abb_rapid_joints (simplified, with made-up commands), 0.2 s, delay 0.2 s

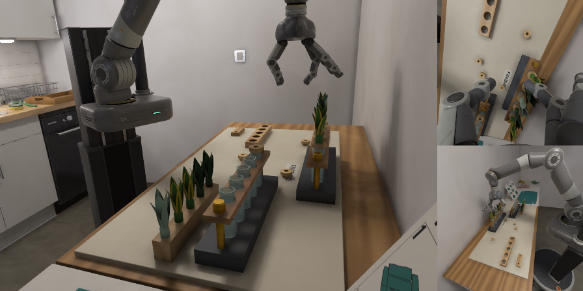R joints -27 31 11 76 -27 88 -35, 552 365 280, -6 6 -100, 69 72 0, 59, tips 0 -42 176, 30 124 157, 0 40 178, -30 124 157. Torso joints 811. Camera 1143 -422 380, -74 60 -30, 64 77 -5
MoveAbsJ [-27.2,30.7,10.9,76.4,-26.9,88.4,-35.4], v10, fine, tool0;
g_MoveTo 58.8;
Set_thumb [0.0,-42.0,175.6];
Set_index [30.3,124.4,157.1];
Set_middle [0.0,40.0,178.3];
Set_ring [-30.3,124.4,157.1];
Set_torso [810.6];

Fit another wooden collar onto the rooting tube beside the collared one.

MoveAbsJ [-36.2,36.5,12.5,73.0,-31.8,84.4,-32.6], v300, fine, tool0;
g_MoveTo 59.6;
Set_thumb [0.0,-42.4,175.6];
Set_index [30.3,124.3,157.2];
Set_middle [0.0,40.9,177.5];
Set_ring [-30.3,124.5,157.0];
